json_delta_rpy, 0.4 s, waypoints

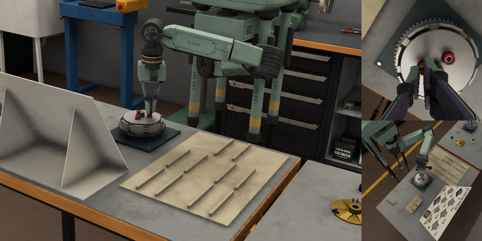R 612 -30 98, 0 0 -100, 63 -78 0, 5. Base. Camera 1826 770 655, -80 -45 -38, -51 86 5

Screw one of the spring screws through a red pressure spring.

{"arm": {"position": {"x": 1.6, "y": 0.4, "z": -2.1}, "rotation": {"roll": 0.1, "pitch": 0.0, "yaw": -58.2}, "grip": 0.00}}
